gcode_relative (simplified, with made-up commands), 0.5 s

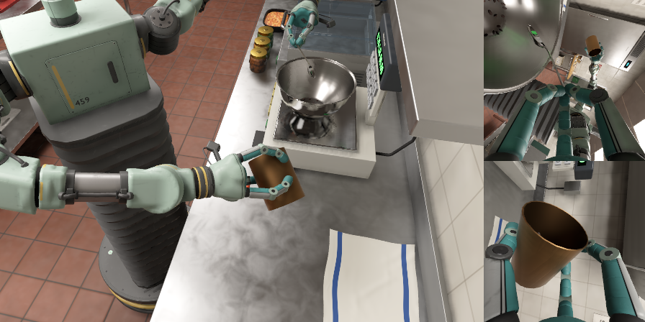R 571 229 373, 22 95 -22, 53 7 84, 73, tips 0 -81 147, 21 16 148, -21 15 147. L 166 609 344, 58 -74 -35, 72 25 65, 0, tips 0 9 146, 4 -4 145, -6 -3 146. Camera 896 -75 912, -55 36 -76, 55 84 0

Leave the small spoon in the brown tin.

T1 G91 G1 X-1.0 Y-0.6 Z0.4 A0.0 B0.0 C0.0 S58.4
T2 G91 G1 X28.6 Y-73.3 Z43.9 A6.6 B-12.6 C-7.1 S16.4
